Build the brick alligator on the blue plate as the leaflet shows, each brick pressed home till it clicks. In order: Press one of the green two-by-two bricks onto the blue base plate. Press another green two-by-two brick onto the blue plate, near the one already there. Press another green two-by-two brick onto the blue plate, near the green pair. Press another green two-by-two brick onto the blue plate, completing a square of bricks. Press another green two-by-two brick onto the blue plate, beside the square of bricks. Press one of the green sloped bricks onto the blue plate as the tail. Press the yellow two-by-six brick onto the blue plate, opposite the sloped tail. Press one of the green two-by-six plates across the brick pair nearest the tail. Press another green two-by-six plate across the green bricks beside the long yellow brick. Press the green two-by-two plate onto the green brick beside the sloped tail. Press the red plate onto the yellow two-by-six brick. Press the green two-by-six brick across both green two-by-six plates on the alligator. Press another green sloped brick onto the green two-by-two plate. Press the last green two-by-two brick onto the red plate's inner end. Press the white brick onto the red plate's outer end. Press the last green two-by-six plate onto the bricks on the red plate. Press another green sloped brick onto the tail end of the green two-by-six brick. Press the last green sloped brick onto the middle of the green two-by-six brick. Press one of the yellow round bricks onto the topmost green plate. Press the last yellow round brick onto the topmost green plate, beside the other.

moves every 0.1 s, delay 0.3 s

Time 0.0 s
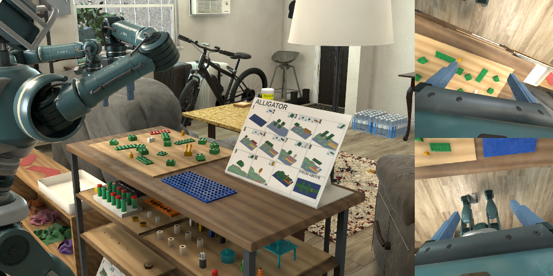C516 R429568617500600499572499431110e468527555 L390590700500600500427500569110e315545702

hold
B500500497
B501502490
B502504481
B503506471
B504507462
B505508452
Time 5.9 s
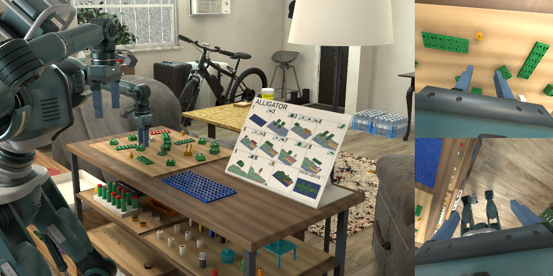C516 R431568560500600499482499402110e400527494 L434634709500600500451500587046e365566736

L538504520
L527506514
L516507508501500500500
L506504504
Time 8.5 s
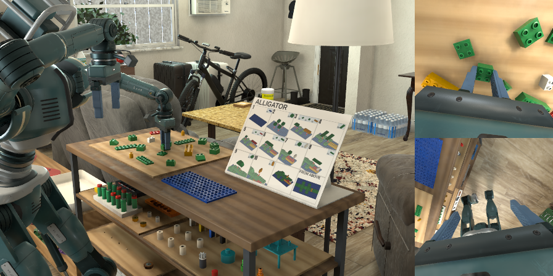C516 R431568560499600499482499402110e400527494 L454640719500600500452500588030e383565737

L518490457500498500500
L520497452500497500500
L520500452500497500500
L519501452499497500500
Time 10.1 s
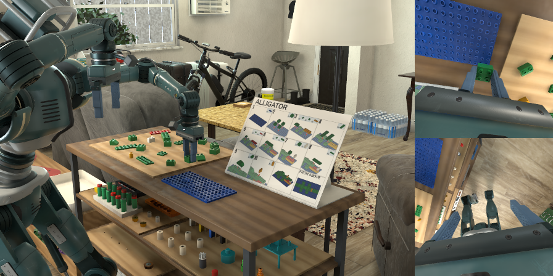C516 R431568560500600499482499402110e400527494 L483632647500600500440500580030e438559708

L504514491
L501508499
L500503500
hold
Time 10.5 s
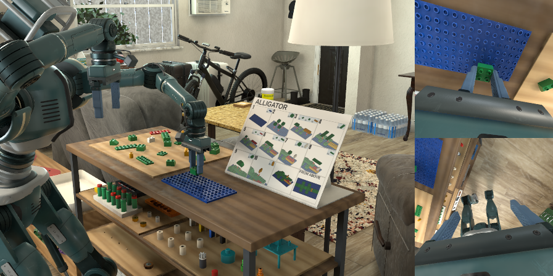C516 R431568560500600499482499402110e400527494 L488639634500600500438500578030e446562695

hold
L499503500
L499507500
L499507499
L500505500
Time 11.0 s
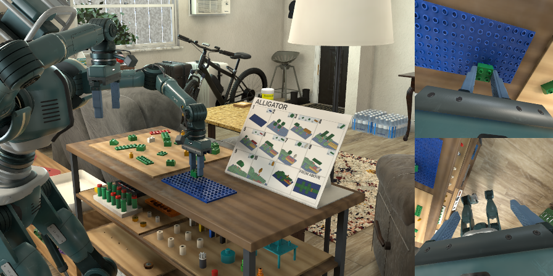C516 R431568560500600499482499402110e400527494 L488640634500600500438500578030e447563694

hold
hold
hold
hold
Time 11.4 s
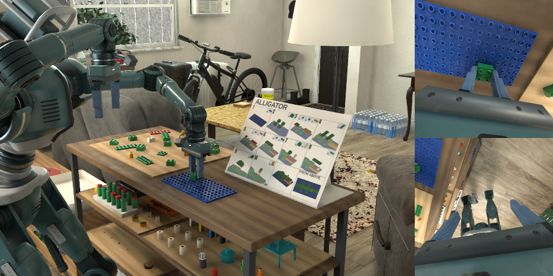C516 R431568560500600499482499402110e400527494 L488642634500600500438500578030e447564694

L500501502
L501501501
L501501499
L500501499
L499501500
L499504501
L499508501
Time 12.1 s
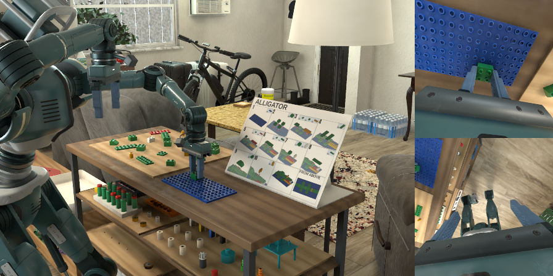C516 R431568560500600499482499402110e400527494 L488642634500600500438500578030e447564693

L499511501
L500512501
L500511501
hold
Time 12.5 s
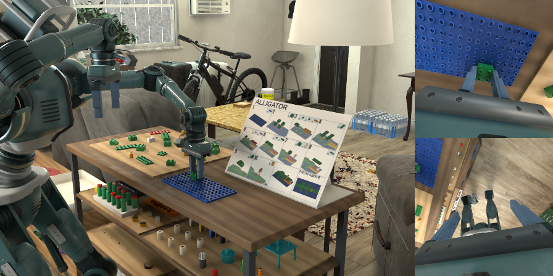C516 R430568560500600499482499402110e400527494 L488643634500600499438501578030e447565693

L499507501
L499504501
hold
hold
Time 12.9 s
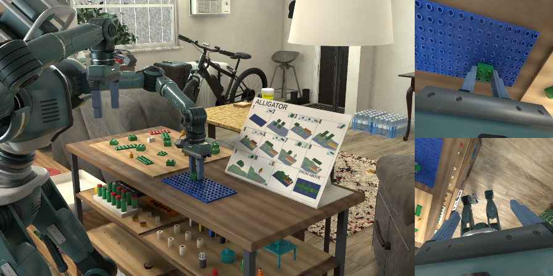C516 R430568560500600499482499402110e400527494 L488643634500600500438500578030e447565693

L500502500500500500505
L500501500501500500510
L500500500500500500509
L500498500500500500500
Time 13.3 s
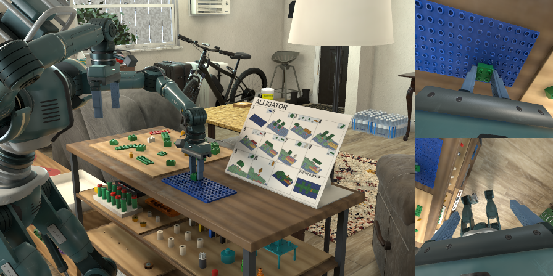C516 R431568560500600499482499402110e400527494 L488643634500600500438500578030e447565693

L500493501
L500487502
L503479511500498500500
L506476523500497500507
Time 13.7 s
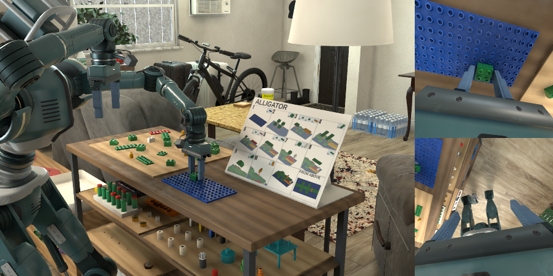C516 R431568560500600499482499402110e400527494 L488643634500600500438500578039e447565693

L509482537500495500500e486489524
L511491547500493500500e485492524
L513496551500492500500
L512498552500492501500
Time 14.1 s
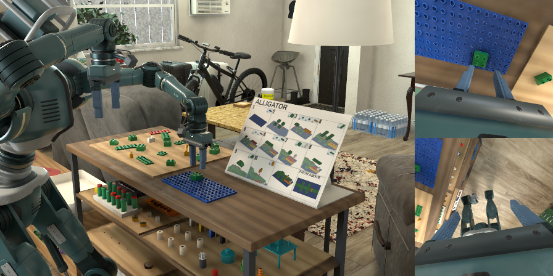C516 R431568560500600499482499402110e400527494 L489634641500600500435500576046e445561697

L513498552500492500500
L512499552500493500500
L512499551500493500500
L513499551501492500500
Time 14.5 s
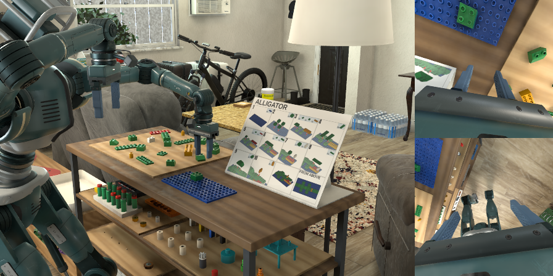C516 R431568560500600499482499402110e400527494 L495632663500600500427500568046e438560708

L513499552501492500500
L512500550500493500500e497500504
L511503548500493500500
L510507543500494499500
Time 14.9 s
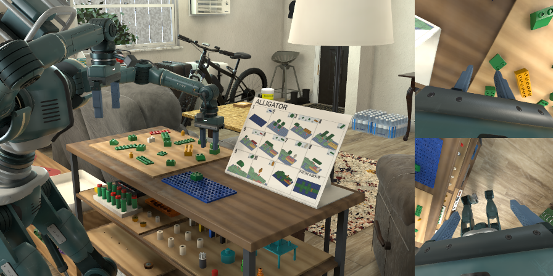C516 R431568560500600499482499402110e400527494 L500632686500600500420500559046e433561714

L507510528501496499500
L504510515501498500500
L502507505
hold
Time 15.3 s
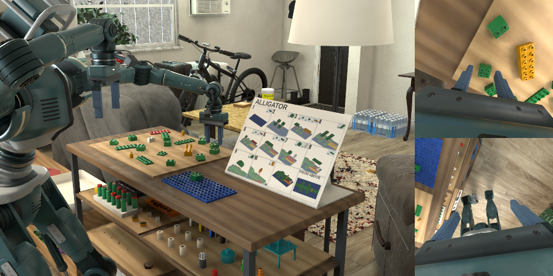C516 R431568560499600499482499402110e401527494 L505634706500600500414500551046e432563715

hold
hold
L500506499500499500500
L499512499
L499514500
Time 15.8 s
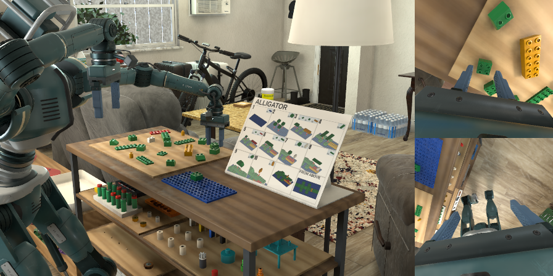C516 R431568560500600499482499402110e400527494 L506636707500600500414500551046e433564714

L500512500500500500491
L500508499
L500505499
hold
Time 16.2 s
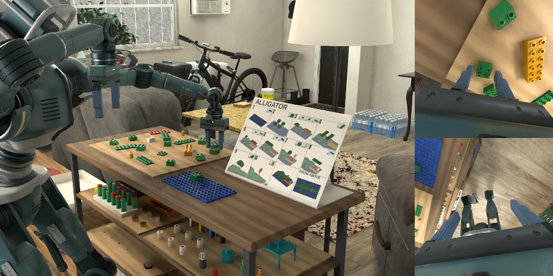C516 R431568560500600499482499402110e400527494 L505640707500600500413500550046e433565713

hold
L500500501500500500462
hold
hold
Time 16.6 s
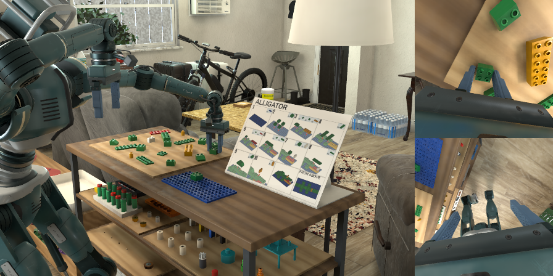C516 R431568560500600499482499402110e400527494 L505643707500600500413500550037e433566713

hold
L500499500
L500493500
L499485498
L496476490500501500500
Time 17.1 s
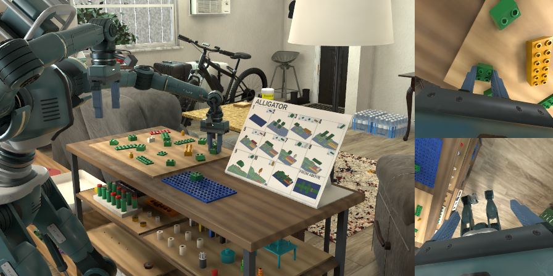C516 R431568560500600499482499402110e400527494 L505643707500600500413500550030e433566713

L493472480500503500500
L488479466500504500500
L484490454500506500500
L482497450500507500500e499493500
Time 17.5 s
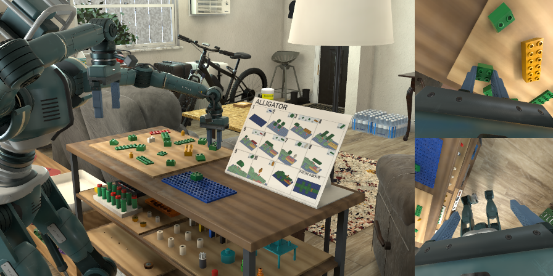C516 R431568560499600499482499402110e400527494 L504635704500600500414500551030e431562715

L482499448500507500500
L481500448500506501500
L481500448499506501500
L482500449499507500500
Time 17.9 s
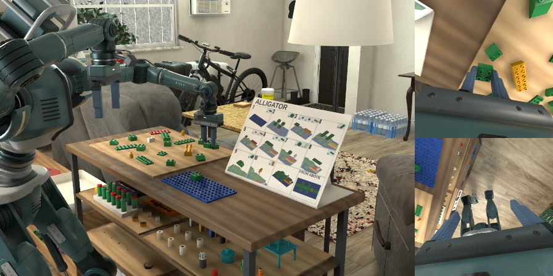C516 R431568560499600499482499402110e400527494 L497631685501600501419500558030e431560716

L482500449500507500500
L481500449500507500500e516496481
L481500448499507501500
L482499448499507500500
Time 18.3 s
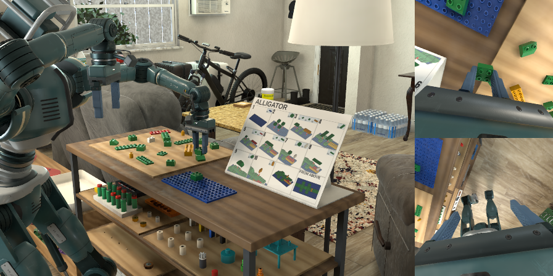C516 R431568560499600499482499402110e400527494 L490631665500600500424500565030e434560713

L481501449500506500500
L483504452500506500500
L485508457500506500500
L489511471499504500500
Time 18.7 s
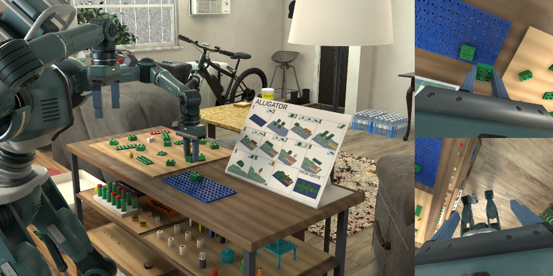C516 R431568560500600499482499402110e400527494 L481631640500600500432500573030e443559701

L494511486
L498507495
hold
hold
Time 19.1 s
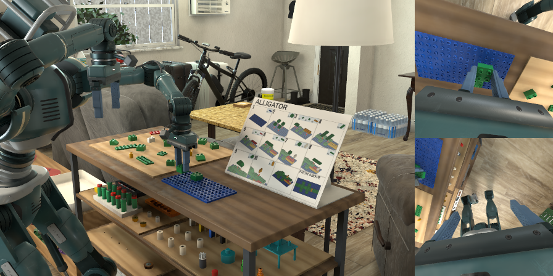C516 R431568560500600499482499402110e400527494 L476634625500600500437500578030e447560693

hold
L500505500
L500511500e501500497
L500513500e502502496
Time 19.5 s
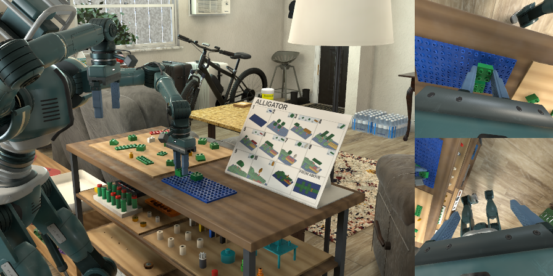C516 R431568560500600499482499402110e400527494 L475635624500600500437500578030e448561692

L501511500500501500500
L500509500
L500506500
L500505500
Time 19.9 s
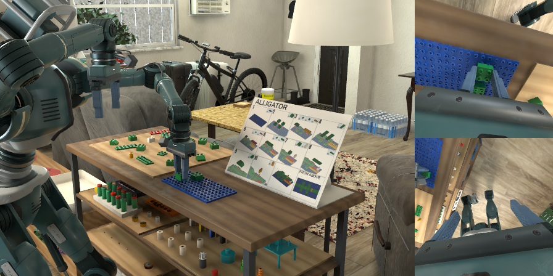C516 R431568560500600499482499402110e400527494 L475640624500600500437500578030e448562691

L500504500
L500502500
hold
hold
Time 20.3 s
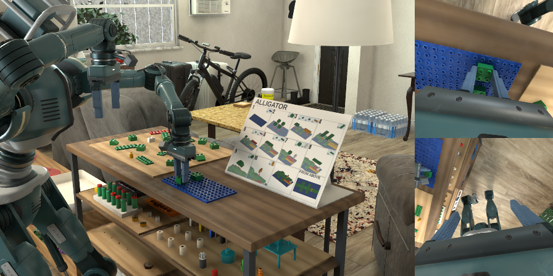C516 R431568560500600499482499402110e400527494 L475642624500600500438500578030e448563691

L500504500
L500508500
L500510500
L500511500
L500511500
hold
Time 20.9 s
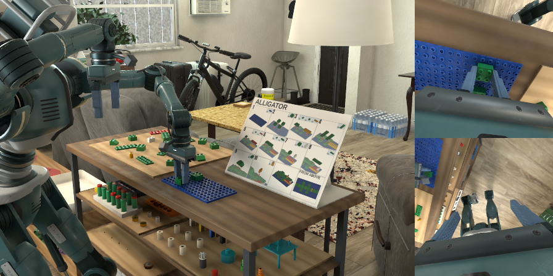C516 R430568560500600499482499402110e400527494 L475643624500600500438500578030e448564690

L500507500
L500504500
L500503500
hold
hold
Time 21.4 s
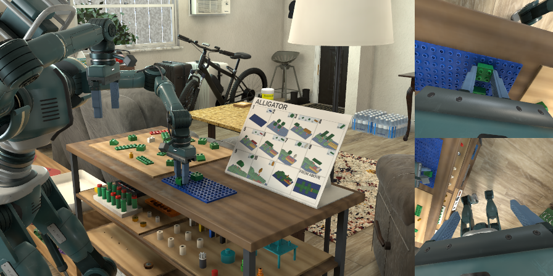C516 R430568560500600499482499402110e400527494 L475643624500600500438500578030e448564690

hold
L500502500500500500505
L500501500500500500510
L500500500500500500509
L500498500
L500492500
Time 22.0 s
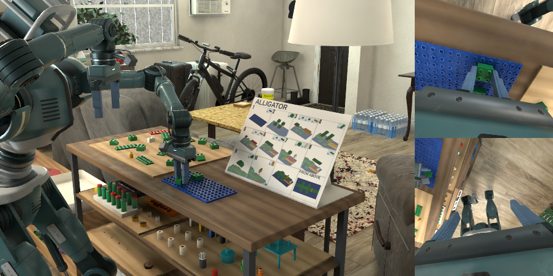C516 R431568560500600499482499402110e400527494 L475643624500600500438500578030e448564690

L499486502500499500500
L495479512500496500500
L489477524500493500507
L483483537500489500500
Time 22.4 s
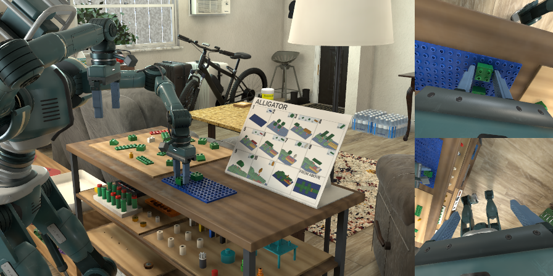C516 R431568560500600499482499402110e400527494 L475642624500600500438500578039e448564691

L479492546500486500500
L477498550500485500500
L478499550501485500500
L477499550501485501500
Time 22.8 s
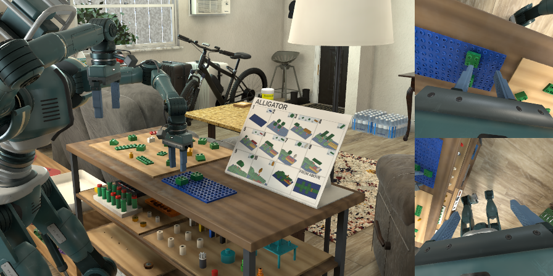C516 R431568560499600499482499402110e400527494 L471634634500600500430501572046e442559701

L477499550500485501500
L477500550500485501500
L477500550501485500500
L477500550501485500500
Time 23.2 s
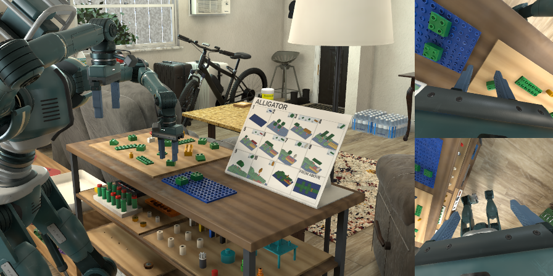C516 R431568560499600499482499402110e400527494 L461633655500600500416500554046e426560720

L477499549500486501500
L477499550500486501500
L477499550501485500500e442509508
L478499549501485500500e444511504
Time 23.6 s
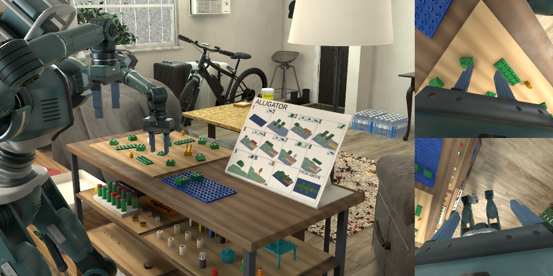C516 R431568560499600499482499402110e400527494 L450632680500600500405501531046e396563735

L477499550500485500500
L477500550500485501500
L477500550501485501500
L478499549501485500500e461505492
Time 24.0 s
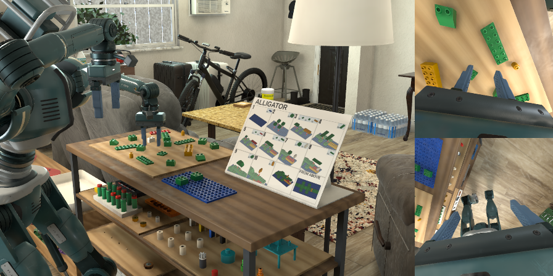C516 R431568560499600499482499402110e400527494 L441632699501600500401501512046e377566737

L477499550500485500500e467505491
L477499550500485500500e473504491
L477499550501485500500e479502492
L478499550501485500500e483502493
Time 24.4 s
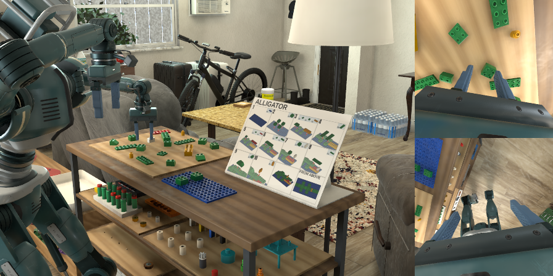C516 R431568560499600499482499402110e400527494 L431632720500600500401500489046e357568734

L478500549500486500500e486502494
L479503546500486500500e492503496
L481507541501487501500
L487511528501491501500
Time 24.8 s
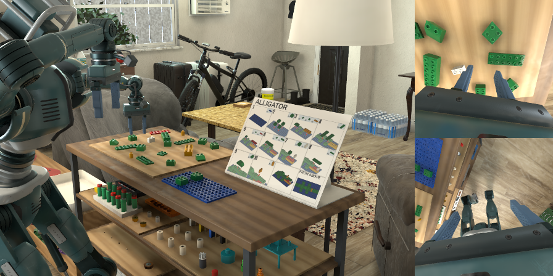C516 R431568560500600499482499402110e400527494 L421631742500600500406500467046e347570731

L494512514501496500500
L498507505
hold
L500500500
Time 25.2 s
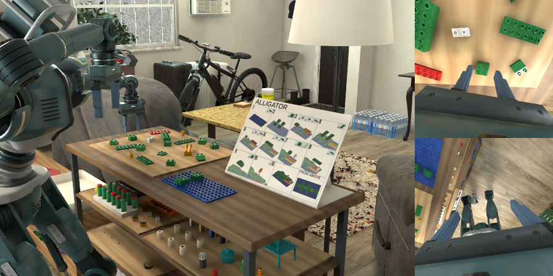C516 R431568560500600499482499402110e400527494 L414634759500600499413500451046e345571730

hold
L500502500
L500507500
L501512501
L501514500
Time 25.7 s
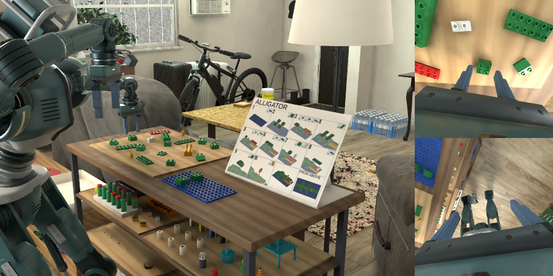C516 R431568560499600499482499402110e400527494 L413636760500600500413500450046e345571730

L500513500500500500491e501504500
L500509500e501504500
L500505500e501503500
hold
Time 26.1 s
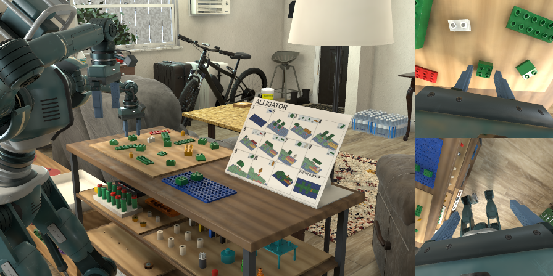C516 R431568560500600499482499402110e400527494 L413640761500600500413500450046e346571730

hold
hold
L500500500500499500462
hold
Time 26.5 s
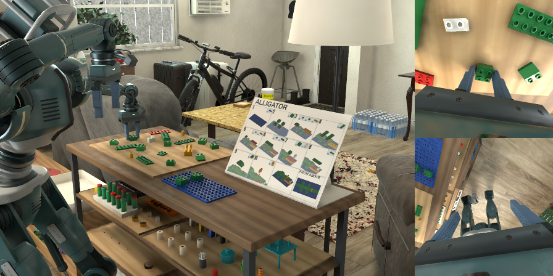C516 R431568560500600499482499402110e400527494 L413643761500600500413500450037e346572730

L500500500500500500500
hold
L500496500
L501489499
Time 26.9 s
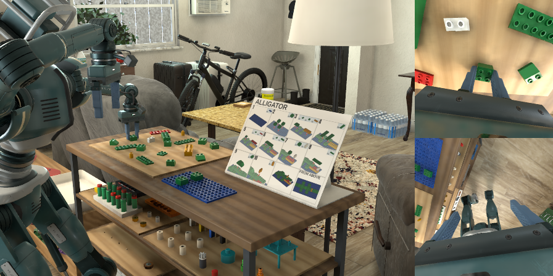C516 R431568560499600499482499402110e400527494 L413643761500600500414500449031e346572730

L505482492
L512476481e499497500
L519478469500499500500e504499502
L525486460e509500504
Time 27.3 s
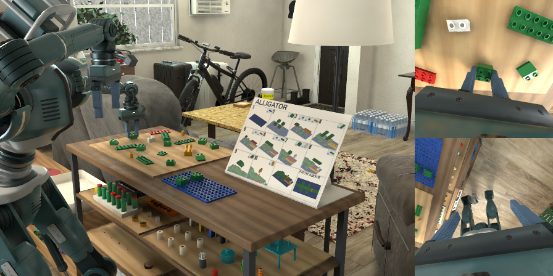C516 R431568560500600499482499402110e400527494 L414640760500600500414500449030e346572730

L528494455499498500500
L529498453
L529499452500499500500
L529499453500499500500e530498509
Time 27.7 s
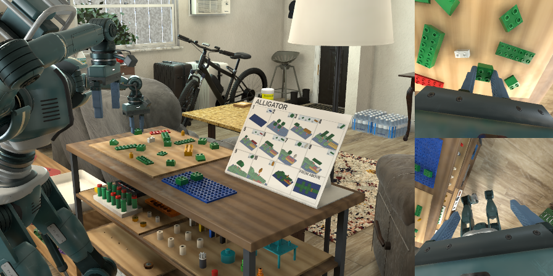C516 R431568560500600499482499402110e400527494 L423632746500600501414501448030e347571731

L529500453500498500500e534500508
L529500453
L529499453
L528499453499499500500
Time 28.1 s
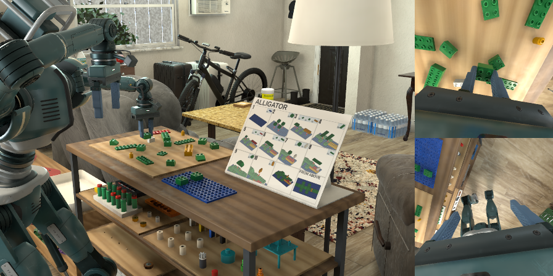C516 R431568560500600499482499402110e400527494 L435632725500600500416500446030e358569735

L529499453499498500500
L529499453
L528499453500498500500
L529499453
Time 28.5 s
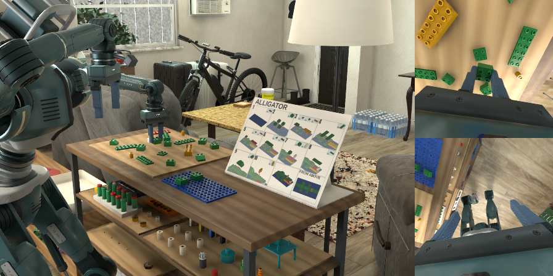C516 R431568560500600499482499402110e400526494 L447631705500600500417500445030e377567737

L529499453500499499500
L529499453499499499500
L529499453499498499500e548488474
L529499453e548489469
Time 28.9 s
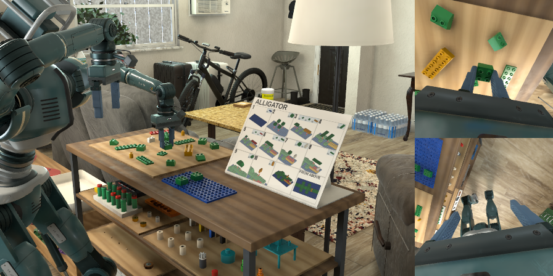C516 R431568560500600499482499402110e400526494 L460631684499600501418500443030e401562734

L529498454500499500500
L528500454500499500500
L528499453500498499500
L529499452
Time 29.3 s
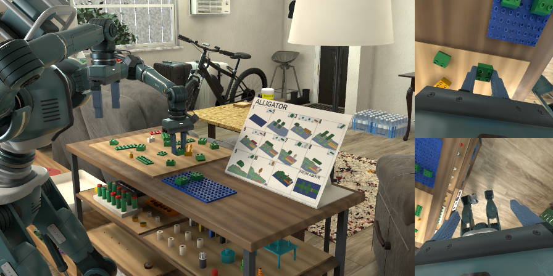C516 R431568560500600499482499402110e400527494 L474630662499600500419500441030e428557718

L529499453
L528500454499499500500
L527502456499498499500
L525507459
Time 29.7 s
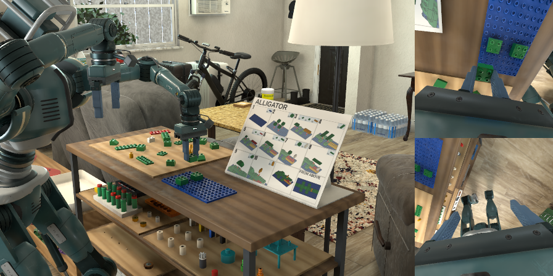C516 R431568560500600499482499402110e400527494 L484630643500600501420500439030e440557705

L520511467500499499500
L512513481
L506511494
hold
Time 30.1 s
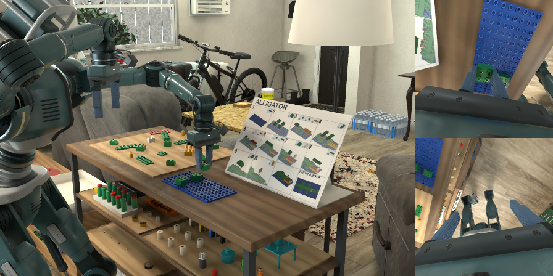C516 R431568560500600499482499402110e400527494 L495632625500600500422500438030e450559686

L500501500
hold
hold
L500505500
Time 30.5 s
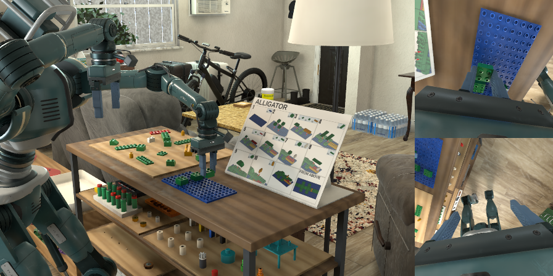C516 R431568560500600499482499402110e400527494 L498636622500600500422500438030e452562679

L501510500
L501513500e501503496
L500512500
L500509500
